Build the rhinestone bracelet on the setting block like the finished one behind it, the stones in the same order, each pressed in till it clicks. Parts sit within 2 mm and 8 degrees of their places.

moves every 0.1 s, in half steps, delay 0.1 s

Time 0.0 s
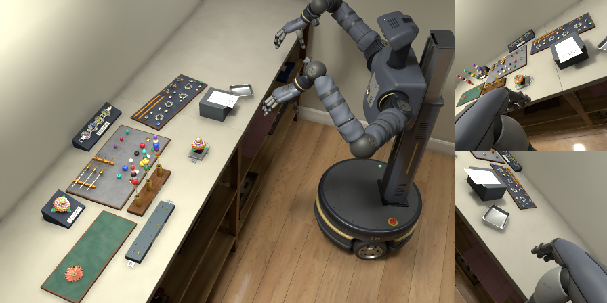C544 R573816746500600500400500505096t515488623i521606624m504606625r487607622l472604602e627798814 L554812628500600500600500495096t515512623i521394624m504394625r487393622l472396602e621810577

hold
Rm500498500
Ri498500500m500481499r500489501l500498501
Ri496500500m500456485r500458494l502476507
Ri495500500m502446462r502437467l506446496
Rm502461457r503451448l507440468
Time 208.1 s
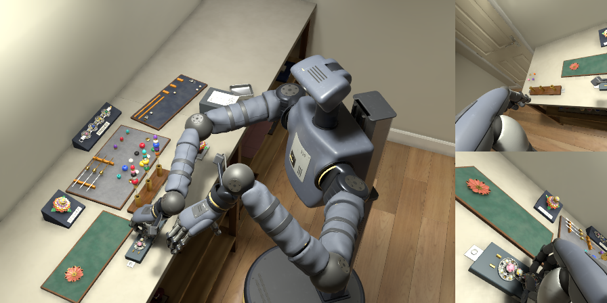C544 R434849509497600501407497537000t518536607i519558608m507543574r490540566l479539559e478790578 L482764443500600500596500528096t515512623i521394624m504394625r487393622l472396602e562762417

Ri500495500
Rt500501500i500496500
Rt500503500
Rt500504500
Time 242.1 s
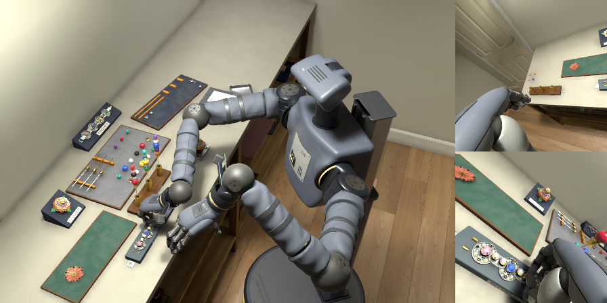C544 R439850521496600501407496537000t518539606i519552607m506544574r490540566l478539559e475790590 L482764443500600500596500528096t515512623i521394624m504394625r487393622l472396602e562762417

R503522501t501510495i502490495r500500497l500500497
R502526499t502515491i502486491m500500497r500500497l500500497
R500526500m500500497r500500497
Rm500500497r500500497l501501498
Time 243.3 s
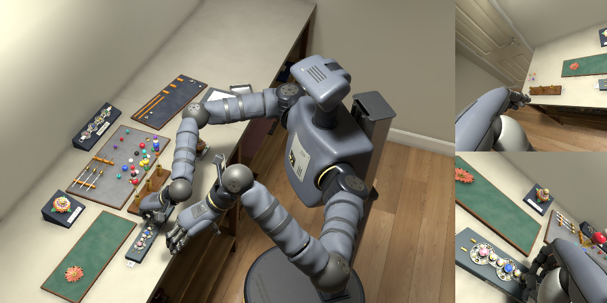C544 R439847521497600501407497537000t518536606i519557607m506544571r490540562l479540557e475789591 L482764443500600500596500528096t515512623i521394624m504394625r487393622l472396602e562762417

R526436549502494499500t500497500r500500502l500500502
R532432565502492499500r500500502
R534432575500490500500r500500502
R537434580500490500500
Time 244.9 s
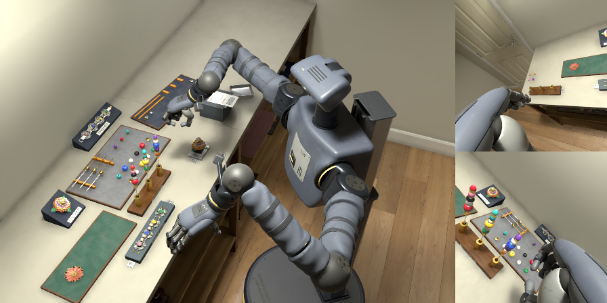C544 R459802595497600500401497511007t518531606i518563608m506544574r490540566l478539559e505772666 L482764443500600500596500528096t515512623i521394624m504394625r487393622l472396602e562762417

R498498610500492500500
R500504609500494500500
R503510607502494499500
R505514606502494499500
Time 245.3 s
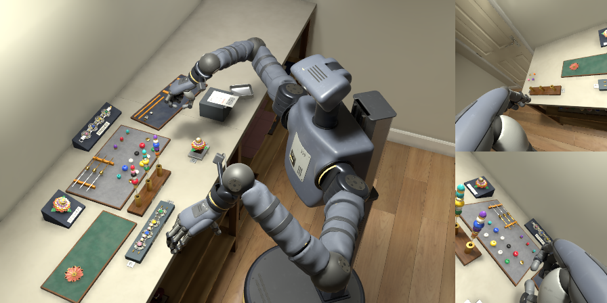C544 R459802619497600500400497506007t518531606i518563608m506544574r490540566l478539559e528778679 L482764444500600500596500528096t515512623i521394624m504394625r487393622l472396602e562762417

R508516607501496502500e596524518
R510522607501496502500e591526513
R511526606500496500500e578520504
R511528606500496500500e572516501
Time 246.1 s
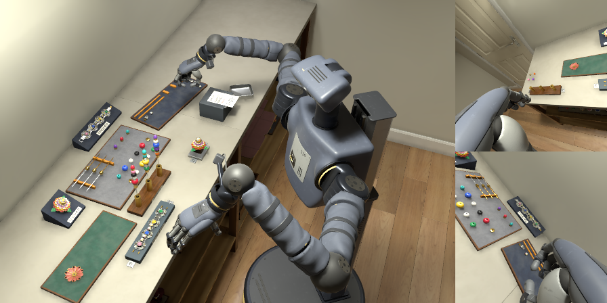C544 R464813665497600500400497499007t518531606i518563608m506544574r490540566l478539559e563787684 L482764443500600500596500528096t515512623i521394624m504394625r487393622l472396602e562762417

R515542599500498500500e529514495
R515544599501498502500e520518495
R514548598501498502500
R513550596
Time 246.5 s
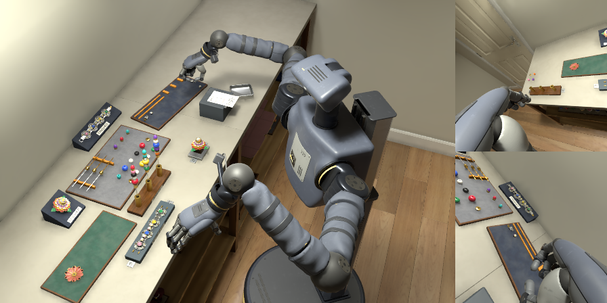C544 R467822687496600499400496498007t518531606i518563608m506544574r490540566l478539559e570790683 L482764444500600500596500528096t515512623i521394624m504394625r487393622l472396602e562762417

R514552593502498499500
R513556591
R512560588e482518500
R511562577
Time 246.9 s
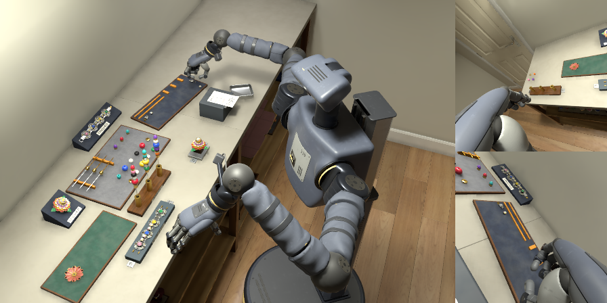C544 R470834708497600500400497497007t518531606i518563608m506544574r490540566l478539559e569791683 L482764443500600500596500528096t515512623i521394624m504394625r487393622l472396602e562762417

R508560563
R507550541
R503534521
R502516508
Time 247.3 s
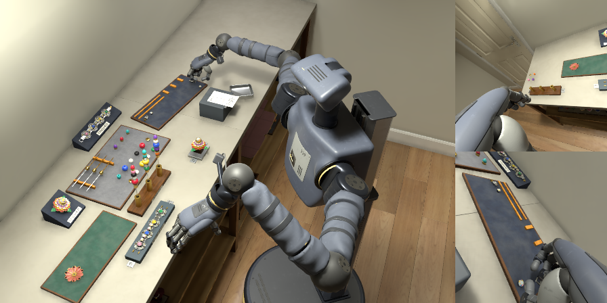C544 R471847720497600500400497496007t518531606i518563608m506544574r490540566l478539559e564795683 L482764444500600500596500528096t515512623i521394624m504394625r487393622l472396602e562762417

R501504502
hold
hold
R500500500
hold
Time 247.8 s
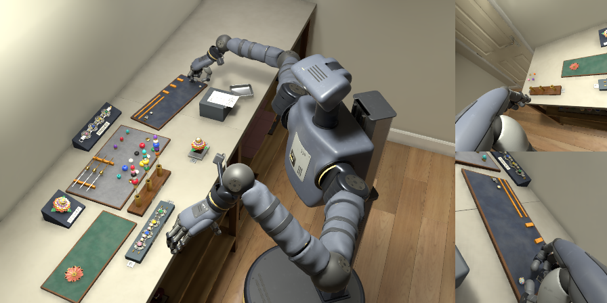C544 R471848721497600500400497496007t518531606i518563608m506544574r490540566l478539559e564795683 L482764444500600500596500528096t515512623i521394624m504394625r487393622l472396602e562762417

R500506500
R500516500
R500524500
R500526500
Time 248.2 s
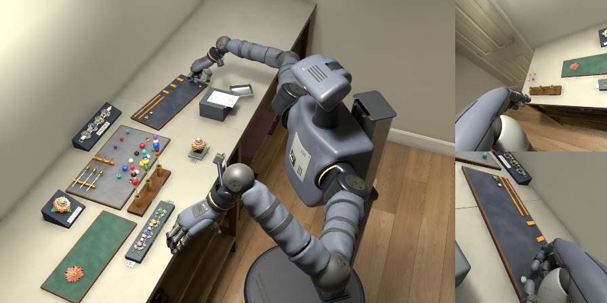C544 R472850721497600500400497496007t518531606i518563608m506544574r490540566l478539559e564796683 L482764444500600500596500528096t515512623i521394624m504394625r487393622l472396602e562762417

R500522500
R500516500
R500510500
hold
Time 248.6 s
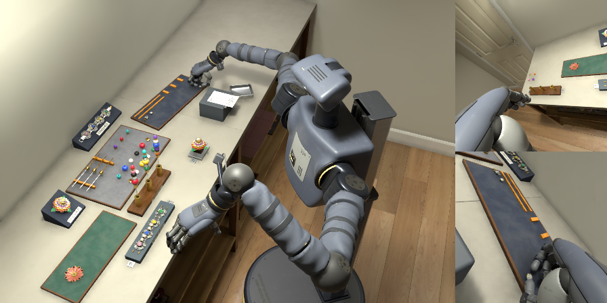C544 R471855721497600500400497496007t518531606i518563608m506544574r490540566l478539559e563797682 L482764444500600500596500528096t515512623i521394624m504394625r487393622l472396602e562762417

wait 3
Rt500504500i500495500
Rt500505500
Ri501494500
Ri501494499
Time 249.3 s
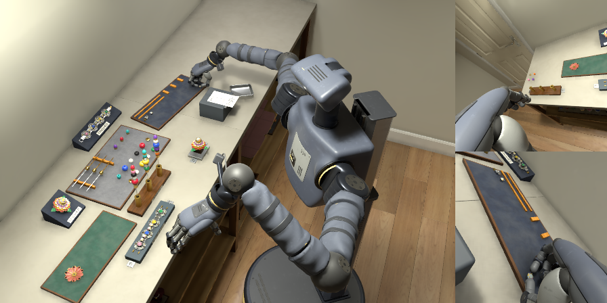C544 R471855721497600500400497496002t518534606i518559608m506544574r490540566l478539559e563797682 L482764444500600500596500528096t515512623i521394624m504394625r487393622l472396602e562762417

Rt500498500i500498499
Rt500500498i500497497m500500498r500500499l501500499
Rt501502498m500500497r500500497l501500497
Rt501504498i501497499m500500497
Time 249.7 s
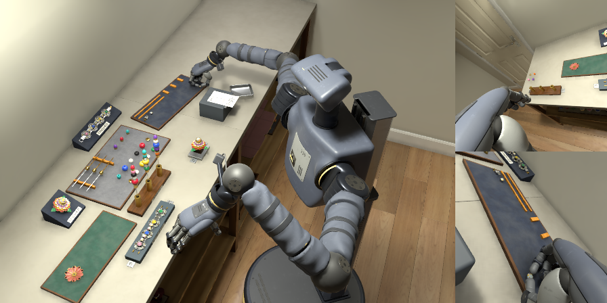C544 R471855721497600500400497496001t517534606i519556608m506544574r490540565l479539559e563797682 L482764443500600500596500528096t515512623i521394624m504394625r487393622l472396602e562762417

Rm500500497r500500497l500500497
Rm500500497r500500497
Rm500500497l500500498
Rm500500497r500500497l500501498
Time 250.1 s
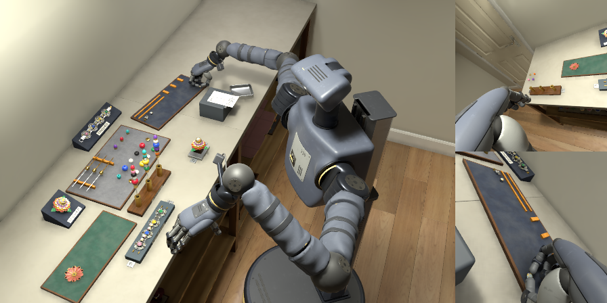C544 R471855721497600500400497496001t518535606i519557608m506544570r491540561l479540556e563797682 L482764443500600500596500528096t515512623i521394624m504394625r487393622l472396602e562762417

R500496500
R499490498m500500497r499501498l500501498
R499478494
R498466487
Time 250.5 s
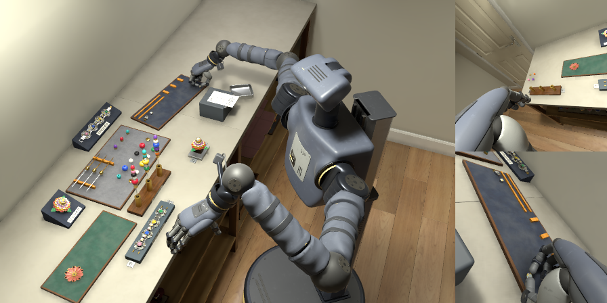C544 R471854720497600500400497496001t518535606i519557608m506544566r490540559l479541553e563797682 L482764444500600500596500528096t515512623i521394624m504394625r487393622l472396602e562762417

R492450470t500504499i500496498m500501499r500502499
R485436452
R479434435e512488501
R478436422
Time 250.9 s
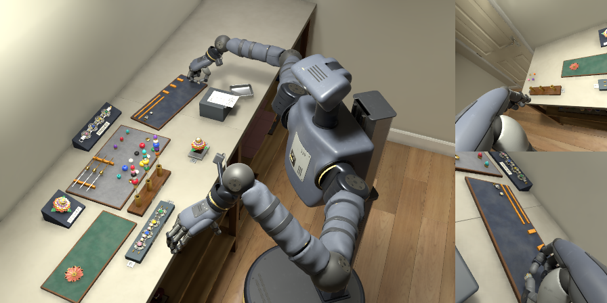C544 R470843714497600500400497496001t518535606i518556608m506545564r490542557l478541552e566793683 L482764444500600500596500528096t515512623i521394624m504394625r487393622l472396602e562762417

R477440416
R478446413
R479450410498502501500
R478452409
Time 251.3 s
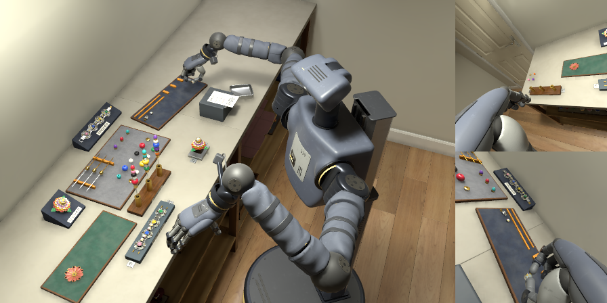C544 R465830696497600501400497497001t518535606i518556608m506545564r490542557l478541552e568790683 L482764444500600500596500528096t515512623i521394624m504394625r487393622l472396602e562762417

R479454406e479490503
R479458403499502498500e475498503
R483460401
R485464401500504500500
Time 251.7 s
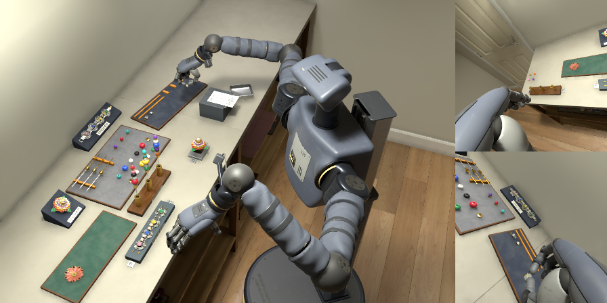C544 R460820676496600500400496498001t518535606i518556608m506545564r490542557l478541552e564788684 L482764444500600500596500528096t515512623i521394624m504394625r487393622l472396602e562762417

R488468401
R489468401498504501500
R490470398497504499500
R490472398499504498500
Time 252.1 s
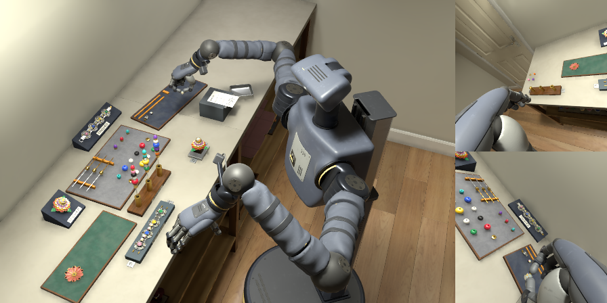C544 R457813654496600500400496501001t518535606i518556608m506545564r490542557l478541552e555785684 L482764444500600500596500528096t515512623i521394624m504394625r487393622l472396602e562762417

R494476396500504500500
R498478396500504500500
R501478397500506500500
R503480396498506501500
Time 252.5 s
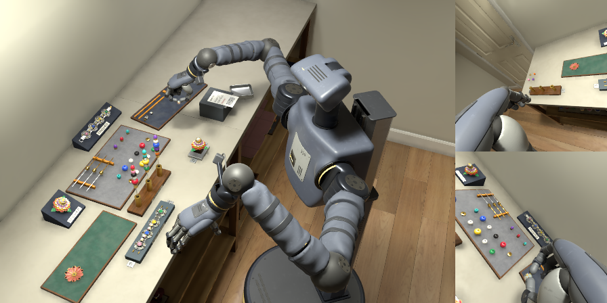C544 R456807631496600501400496504001t518535606i518556608m506545564r490542557l478541552e540781683 L482764444500600500596500528096t515512623i521394624m504394625r487393622l472396602e562762417

R505484395497506499500
R506486395499508498500
R508492394500508500500e400470446
R508496394500508500500e404468440
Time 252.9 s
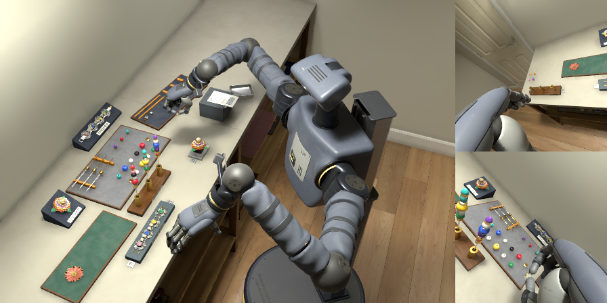C544 R457803608497600500401497510001t518535606i518556608m506545564r490542557l478541552e520777675 L482764444500600500596500528096t515512623i521394624m504394625r487393622l472396602e562762417

R505502395500508500500e405470428
R502512394499508498500e408474416
R498522396500510500500
R493528399500510500500
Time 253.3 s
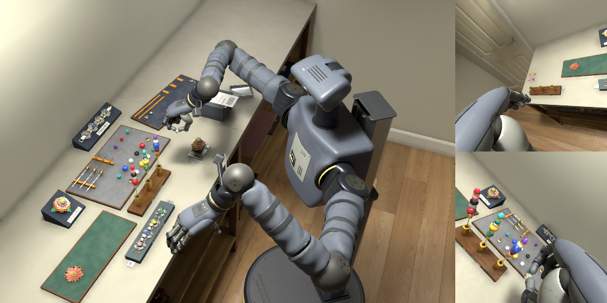C544 R458804585497600500401497516001t518535606i518556608m506545564r490542557l478541552e499770660 L482764444500600500596500528096t515512623i521394624m504394625r487393622l472396602e562762417

R488536401500510500500i501497499
R483544406500510500500t501504498
R477552411498510501500t500503498m500499501r500500501e453512407
R474556415498510501500t501503498m500499502l500500501e462516407
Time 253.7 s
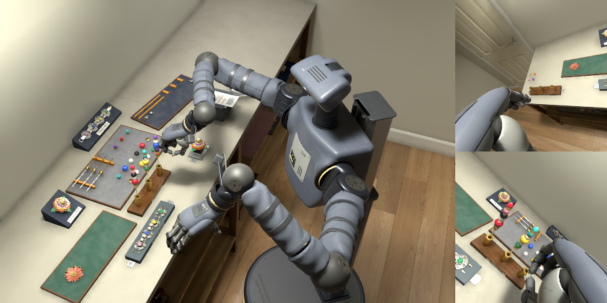C544 R456812563497600501403497523001t518535606i519557609m506545564r490542557l478541552e483770637 L482764443500600500596500528096t515512623i521394624m504394625r487393622l472396602e562762417

R471560418500510500500e468526411
R470562421500510500500t500504498i500496498e475530412
R468566425498510501500i500495498m500501499l501500500e482532418
R468568429498508501500r500500499l501500499
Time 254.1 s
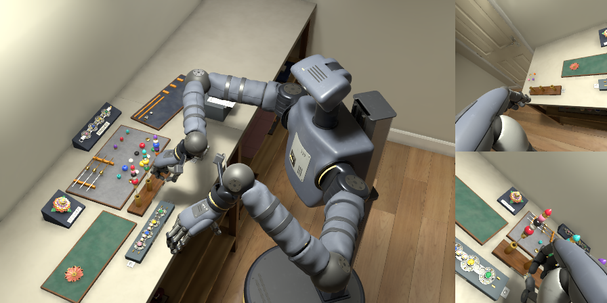C544 R450825545497600502405497531000t518535606i519557609m506544566r490542558l478541553e476775617 L482764443500600500596500528096t515512623i521394624m504394625r487393622l472396602e562762417

R471568441498508501500t501504498
R476564451499506503500
R482550469
R490534485500500500500
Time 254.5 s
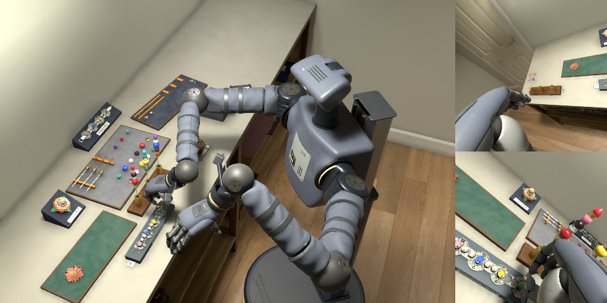C544 R443840531497600501407497537000t518535606i518557609m506545565r490542558l479541552e474783601 L482764443500600500596500528096t515512623i521394624m504394625r487393622l472396602e562762417

R496518495
hold
hold
hold
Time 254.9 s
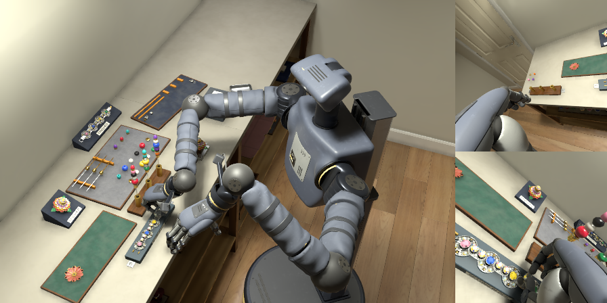C544 R442845529497600502407497537000t518535606i518557609m506545565r490542557l479541552e474786598 L482764444500600500596500528096t515512623i521394624m504394625r487393622l472396602e562762417

R500508500
R500518500
R500522500e500504496
R500520500
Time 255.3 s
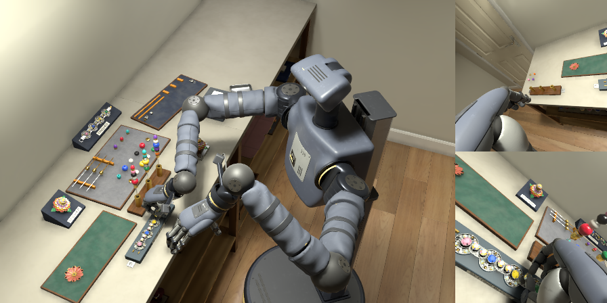C544 R442847529497600501407497537000t518535606i518557609m506545565r490542557l479541552e474787598 L482764443500600500596500528096t515512623i521394624m504394625r487393622l472396602e562762417

R500514500
R501510502
R501506502
Rt500503499i501496497
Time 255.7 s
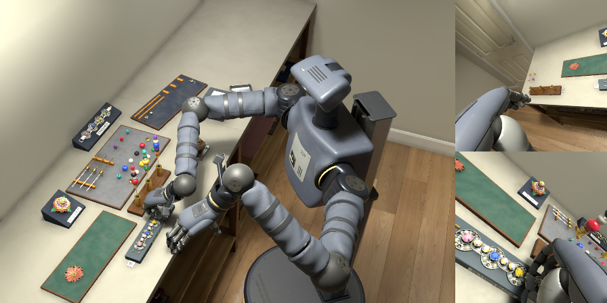C544 R442850529497600501407497537000t518535606i518556609m506545565r490542557l479541552e474788598 L482764443500600500596500528096t515512623i521394624m504394625r487393622l472396602e562762417

Rt500502500m500500501r500500501l500500501
Ri501497498m500499502r500500502
Rl500500502
Rm500500502
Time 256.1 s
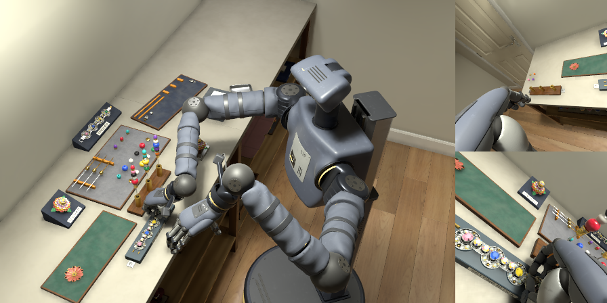C544 R442850529497600501407497537000t518535607i519556608m506544566r490542559l478541553e474788598 L482764444500600500596500528096t515512623i521394624m504394625r487393622l472396602e562762417

Rt500501499i500499499m500501500
Rt500500499i499500500m500500499r500500499l500500499
Rt500498500i500502500m500500499
Rt500497500i500503500
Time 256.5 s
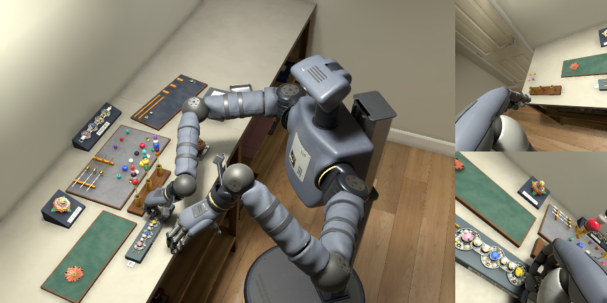C544 R442850529497600501407497537001t518534606i519556608m506544566r490542559l478541554e474788598 L482764443500600500596500528096t515512623i521394624m504394625r487393622l472396602e562762417

Ri500504500
Rt500499500i499504500m500499504r500498503l501499502
R500496500t500501500m500500505l501499504
R500490500i500501500m500500506r500498504
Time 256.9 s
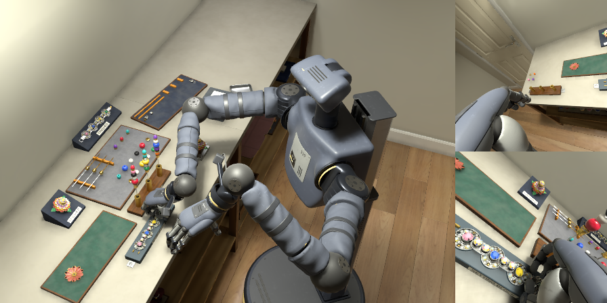C544 R442851529497600502407497537005t518532606i518561608m506543568r490541560l479540554e474788598 L482764443500600500596500528096t515512623i521394624m504394625r487393622l472396602e562762417

R500488500m500499503r500499503l500499504
Rm500500502l500500502
Rm500500502r500500502l500500502
hold
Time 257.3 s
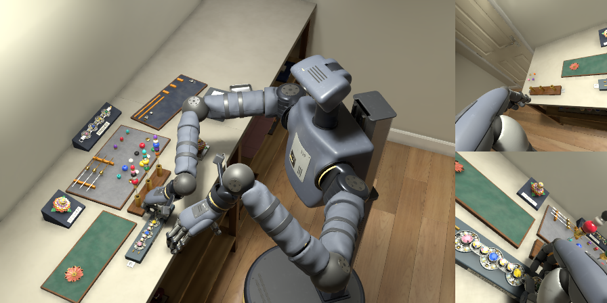C544 R442849529497600502407497537004t518533606i518562608m506543573r490539564l479539559e474788598 L482764443500600500596500528096t515512623i521394624m504394625r487393622l472396602e562762417

hold
Rt499504500i500495500r500501501
hold
Rt500504500i500495500
Ri501495500
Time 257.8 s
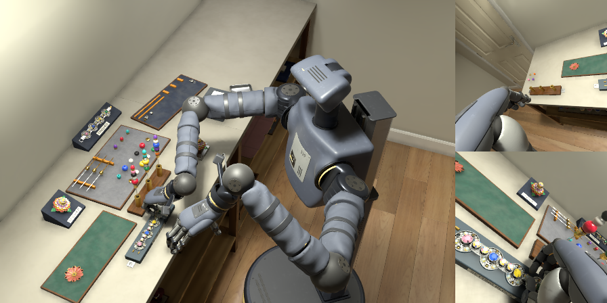C544 R442849529497600501407497537000t517536606i518557608m506543574r490540566l479539560e474788598 L482764443500600500596500528096t515512623i521394624m504394625r487393622l472396602e562762417

Ri501495499
Rt500501500i501495499
Rt500502500
Rt500504500
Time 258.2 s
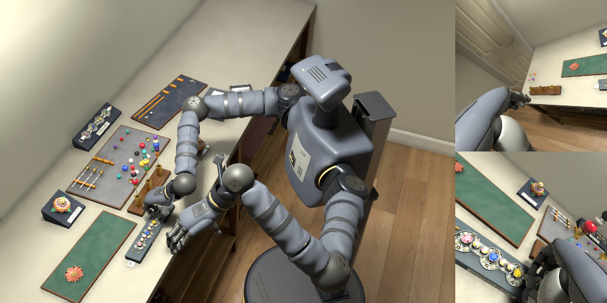C544 R442849529497600501407497537000t518538606i519552608m506543574r490540566l479539560e474788598 L482764443500600500596500528096t515512623i521394624m504394625r487393622l472396602e562762417

R503500501t500504500
R503504501t500501499i500498499
R501510502t500502498i500497498m500500498r500500498l500500498
R501516502m500500497r500500497
R501520502t501508496i501493496m500500497l500500497
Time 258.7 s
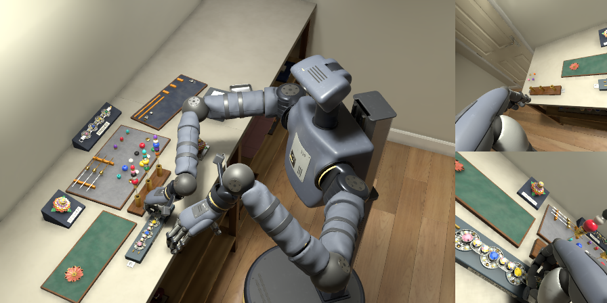C544 R442850529497600501407496537000t517540606i519551607m506543574r490540565l479539559e474788598 L482764443500600500596500528096t515512623i521394624m504394625r487393622l472396602e562762417

R501524502t502513493i502488493m500500497r500500497
R501526502t503515491i503486491m500500497r500500497l501501498
Ri503486492m500500497r500500497l501501498
R502524499501500497500m500500497r500500497l501501498
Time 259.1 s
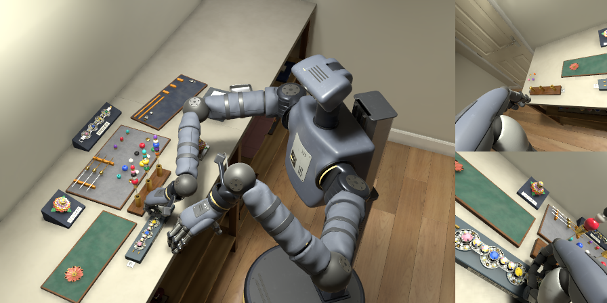C544 R442850529496600501407496537000t517541605i520551606m507543570r491540561l479540556e475789598 L483763444500600500596500528096t515512623i521394624m504394625r487393622l472396602e562762417

Rm500500497l500500498
Rm500500497r499501498l500500498
R501514502t502513493i502488493m500500499
R501496502t501504498i500497498m500500502r500500502l500500502
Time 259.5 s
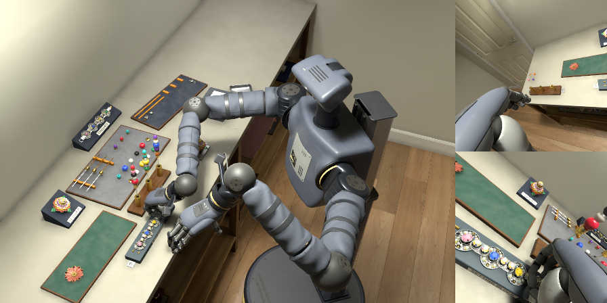C544 R442850529495600500407496537000t517541604i520551606m507544566r490540558l479540553e475789599 L483764444500600500596500528096t515512623i521394624m504394625r487393622l472396602e562762417

R504478503t501494502i499508501m500500504r500499504l501499506
R504464505t500491502i498512502m500500505l500499505
R513450518500498500500r500500502l500499504e498466523
R524434535500492500500r500500502
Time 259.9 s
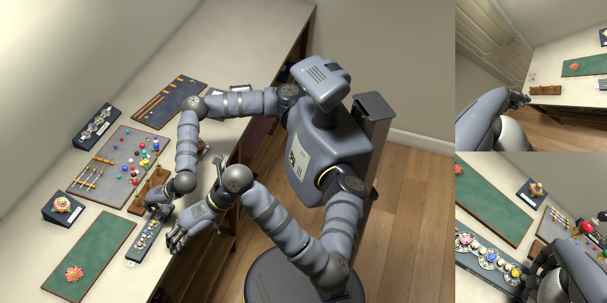C544 R442846529497600501407497537000t518536606i519558607m507543569r490540562l479539558e474787600 L482764443500600500596500528096t515512623i521394624m504394625r487393622l472396602e562762417

R529426550500488500500t500498500m500500502r500500502
R535426563502486499500r500500502
R540428572502486499500m500500502r500500502
R540430576500484500500m499500502r500500502e521462590
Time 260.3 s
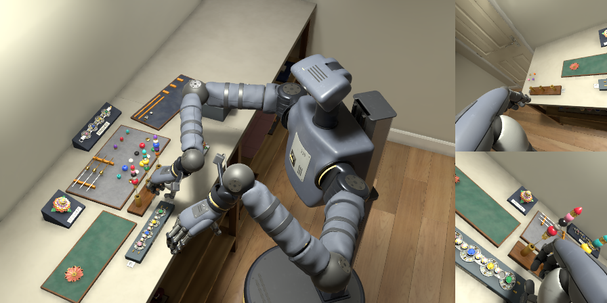C544 R449831539496600501405496530006t517531607i518563608m507543572r490540564l478539559e475778613 L482764443500600500596500528096t515512623i521394624m504394625r487393622l472396602e562762417

R537432580500484500500e529462597
R535436585501484497500e538468597
R528442589501482497500
R519446593502482499500
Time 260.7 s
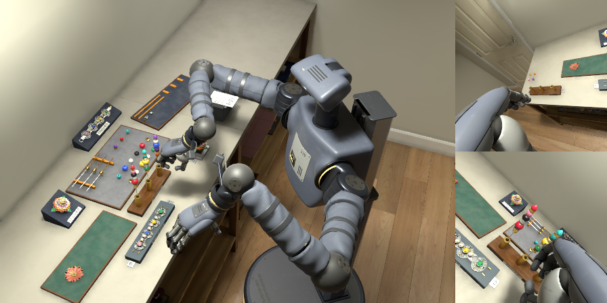C544 R457816557496600500402496518007t518531607i518563608m506543574r490540566l478539559e481771633 L482764443500600500596500528096t515512623i521394624m504394625r487393622l472396602e562762417

R511452599500484500500
R503462603500484500500
R494472605502484499500
R483482606502484499500
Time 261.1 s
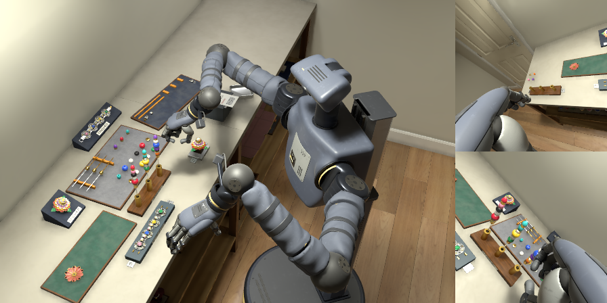C544 R460806578496600500400496505007t518531607i518563608m506543574r490540566l478539559e496771657 L482764443500600500596500528096t515512623i521394624m504394625r487393622l472396602e562762417

R476496605500484500500
R469508604500484500500
R462518601500484500500
R459526598500486500500
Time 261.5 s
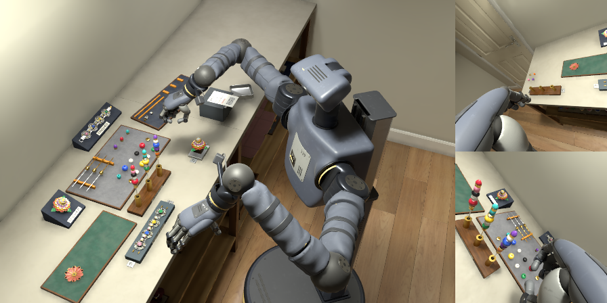C544 R454804602496600499400496493007t518531607i518563608m506543574r490540566l478539559e517776674 L482764444500600500596500528096t515512623i521394624m504394625r487393622l472396602e562762417

R456532597500488500500
R455536595500488500500
R456540593501488502500
R457544590501488502500
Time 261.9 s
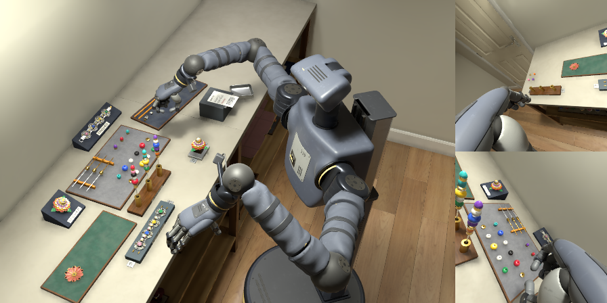C544 R445811623497600499402497483007t518531607i518563608m506543574r490540566l478539559e530780680 L482764444500600500596500528096t515512623i521394624m504394625r487393622l472396602e562762417

R456548588502488499500
R456550588502490499500
R457552585501490502500
R459554585501492502500
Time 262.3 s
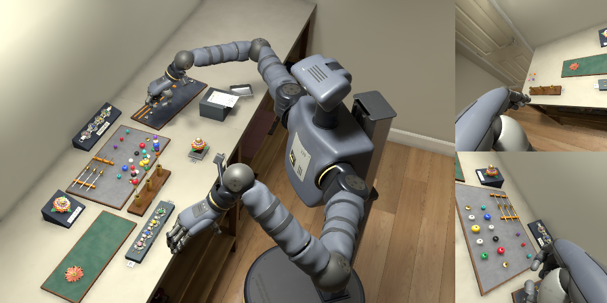C544 R435821643498600499403497474007t518531607i518563608m506543574r490540566l478539559e533780681 L482764444500600500596500528096t515512623i521394624m504394625r487393622l472396602e562762417

R462556585501492502500
R463560583501492502500
R466564577501494502500
R471564568501494502500
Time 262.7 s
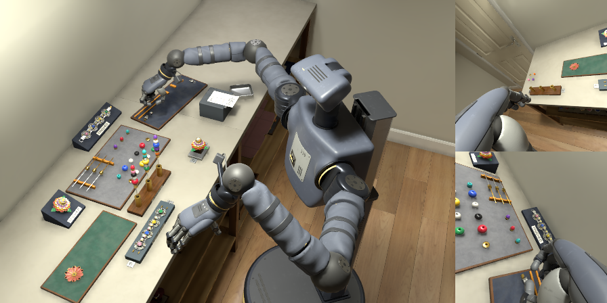C544 R427834661497600498405497468007t518531607i518563608m506543574r490540566l478539559e529781679 L482764444500600500596500528096t515512623i521394624m504394625r487393622l472396602e562762417

R478556551
R487544528e475502490 Le500502500
R496528511
R499508503
